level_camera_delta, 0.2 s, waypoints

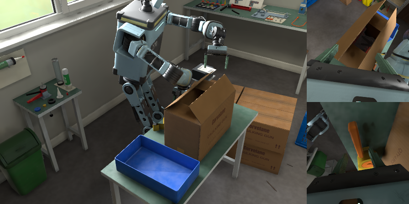R 129 1215 1685, -25 91 -34, 80 -1 -60, 61. L 342 855 1576, -15 74 -66, -97 0 23, 110. Base. Camera 1293, -2 57 82, 100 3 0

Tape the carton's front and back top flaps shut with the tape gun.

R486533479501501500500 L499501500500499501500 B500501500
